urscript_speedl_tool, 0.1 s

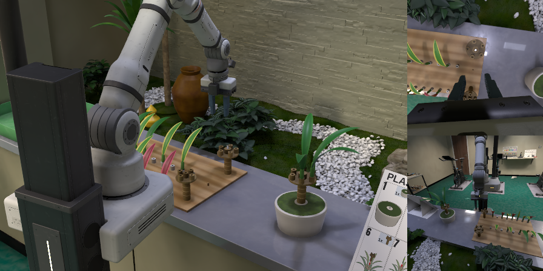R 40 729 1817, 3 100 4, 89 -1 -46, 39. Base. Camera 999, -1 41 91, 100 2 0

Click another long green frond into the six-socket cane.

speedl(in_tool([0.055, -0.271, 0.072, 0.00, -0.04, 0.19]), a=5)
rq_move(164)
set_base([0.000, 0.000, 0.00])
